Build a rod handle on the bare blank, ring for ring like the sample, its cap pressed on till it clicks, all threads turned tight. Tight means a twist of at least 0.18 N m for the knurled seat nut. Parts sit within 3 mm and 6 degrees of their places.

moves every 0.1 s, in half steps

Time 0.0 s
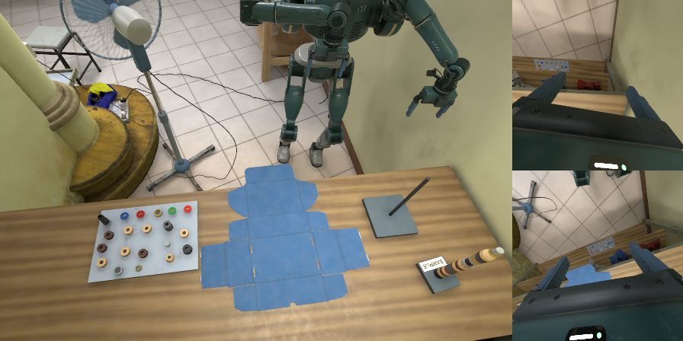C557 R567667466500600500600500494110e500623496 L673698446500600499600500495110e627608493

hold
E491499
E468496
E435492
E401488
E374484
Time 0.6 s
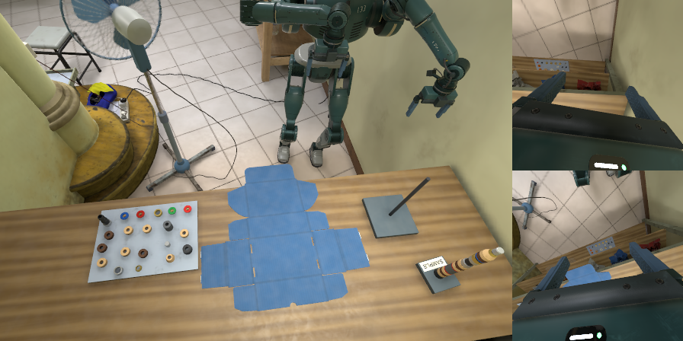C557 R567667466500600500600500494110e500623496 L673698446500600499600500496110e627608493

E359482
E357482
E370484
E396487
E432491
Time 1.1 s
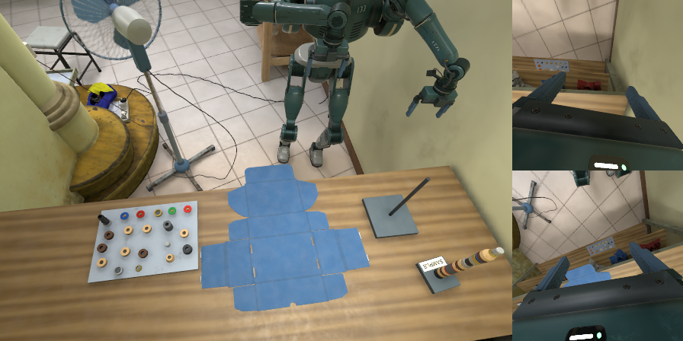C557 R567667466500600500600500494110e500623496 L673698446500600499600500496110e627608493

hold
hold
hold
hold
hold
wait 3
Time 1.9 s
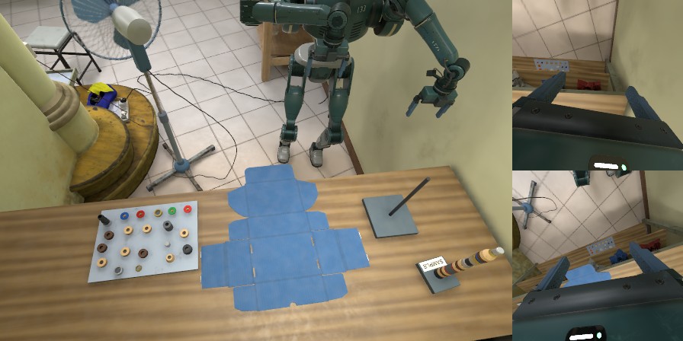C557 R567667466500600500600500494110e500623496 L673698446500600499600500496110e627608493

R504504501501500499500
R509512505502500494500
R515520508506500490500
R518526510509500487500e491532492
R523530513512502484500e491542489
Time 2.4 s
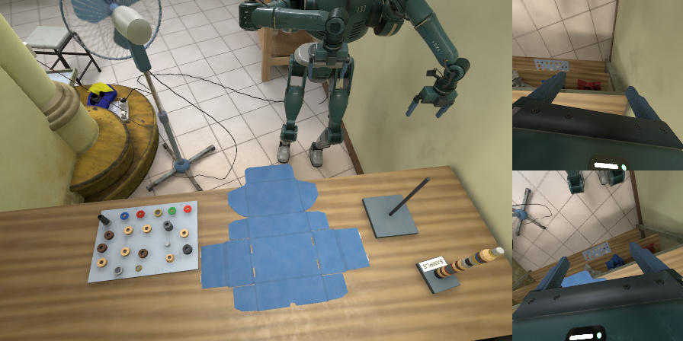C557 R571672468507600505600493494110e499627495 L673698446500600499600500496110e627608493

R528536517512502481500e491548489
R534538519514502478500e490552491
R537542525517504475500e487558494
R540542527521506470500e488564495
R540540530522508469500e484574500
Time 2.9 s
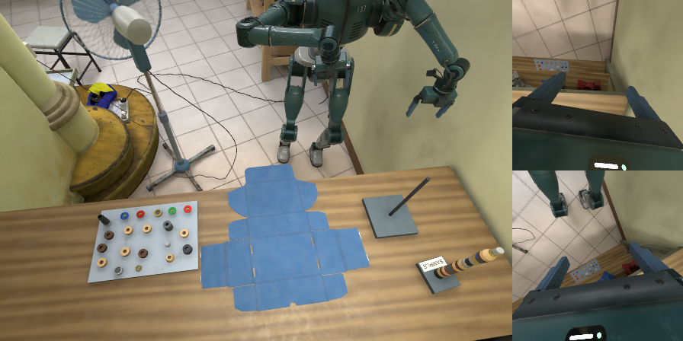C557 R580682474530593519595472487110e496641493 L673698446500600499600500496110e627608493

R542538534525512469500e485580502
R545536537528514466500e484584510
R543530536529516464500e484582515
R539526534529518464500e482586524
R537520533530520466500e485590529
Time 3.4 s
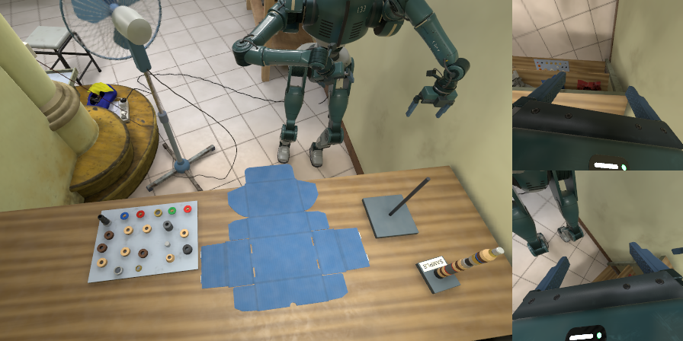C557 R591691483560572534579450465110e492663495 L673698446500600499600500496110e627608493

R533516532533522465500e484586536
R530514529535524467500e483582544
R524512524533528468500e483578552
R520508520535530470500e485574556
R512506516535530472500e484568560
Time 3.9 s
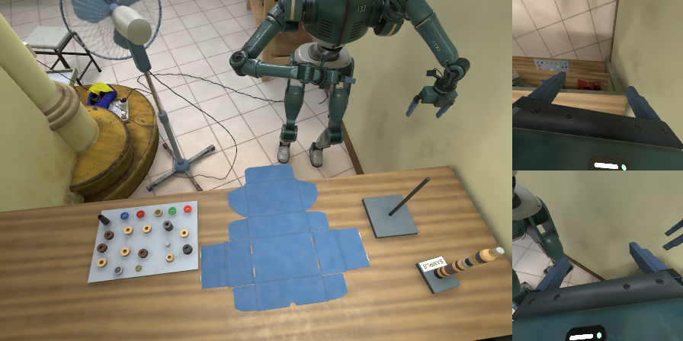C557 R598694490585540533551447432110e488684507 L673699446500600499600500496110e627608493

R506506511537530474500e487562563
R502506507535530475500e489554567
R499508504534530479500e489546567
R496510502533528481500e490540566
R490512499532528482500e490534566
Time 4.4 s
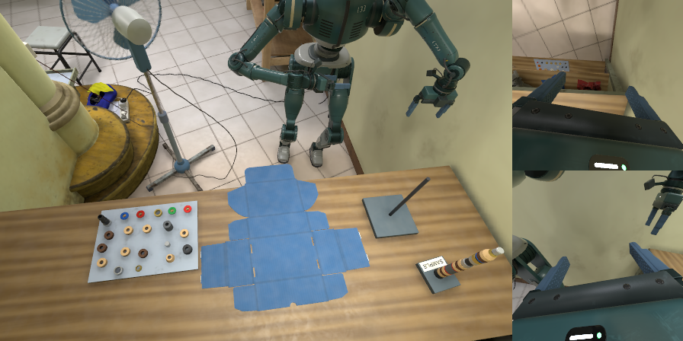C557 R598696491598514516520466408110e484698525 L673698446500600499600500496110e627608493

R487512499529528485500e490526566
R486512498526526488500e491520561
R486512498525522490500e492516554
R486514498524520491500e493512550
R486514498521520492500e493508547
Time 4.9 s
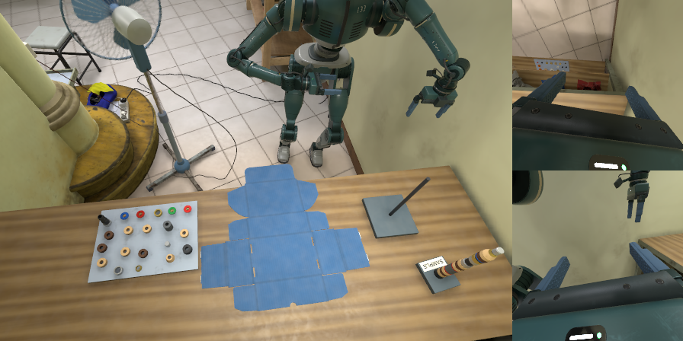C557 R594699491600503496497487401110e482703540 L673698446500600499600500496110e627608493

R487512499518516495500e494504540
R487510499515514495500e495502533
R490508499512512495500e495502527
R492508501508508497500e496502520
R494504500506504500500e499500513
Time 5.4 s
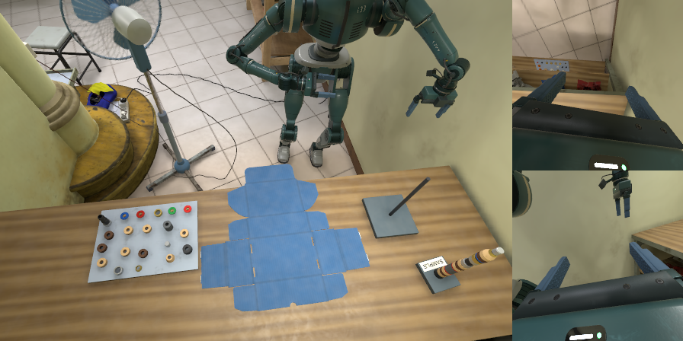C557 R591702491599500486486499401110e481704548 L673698446500600499600500496110e627608493

R497502500503502500500
hold
hold
hold
hold
Re517522517
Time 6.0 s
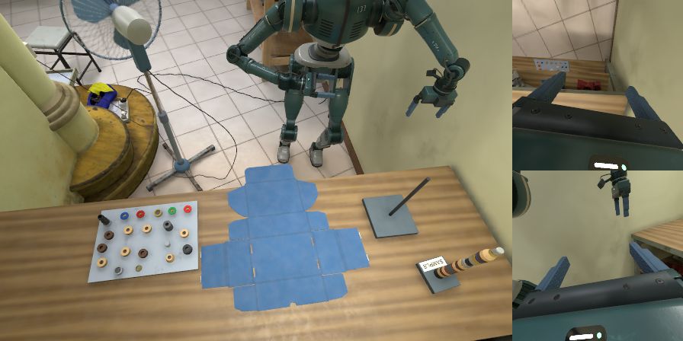C557 R591702491599500485485500401110e481704549 L673698446500600499600500496110e627608493

Re535540533
Re548548540
Re553546539
Re562548539
Re569546540
